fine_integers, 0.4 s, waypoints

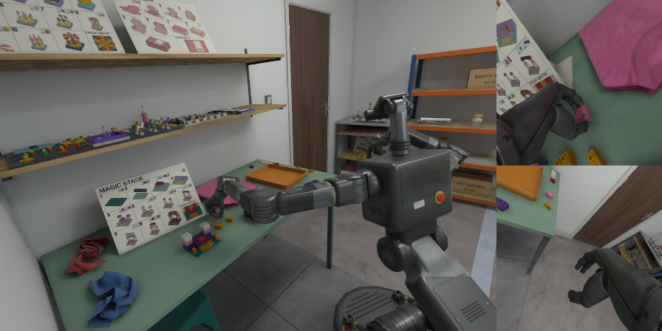R 450 -300 133, 0 0 -100, 100 0 0, 44, tips 15 17 125, 24 76 125, 6 76 125, -10 40 66, -21 39 60. L 517 653 19, 0 0 -100, -81 -58 0, 26, tips 15 -25 124, 23 -66 125, 6 -66 125, -10 -40 63, -21 -39 57. Base. Camera -548 819 648, 89 -30 -34, -35 -93 -9
44977,-30031,13297,22220,22165,-1,4400,1509,1712,12453,2371,7618,12528,580,7607,12515,-991,3997,6596,-2147,3859,5964,51665,65291,1930,27913,-14393,28,2601,1502,-2501,12405,2338,-6596,12527,608,-6608,12496,-985,-3989,6317,-2090,-3892,5702,0,0,0

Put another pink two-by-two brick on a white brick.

44957,-30025,13310,22216,22162,2,4391,1499,1733,12451,2324,7587,12527,577,7580,12512,-997,4000,6596,-2103,3908,5930,50261,66674,5462,27806,-14563,13,1131,1782,-4965,11627,2164,-5176,12140,614,-5314,12022,-977,-4046,5833,-2068,-3947,5340,0,1,2
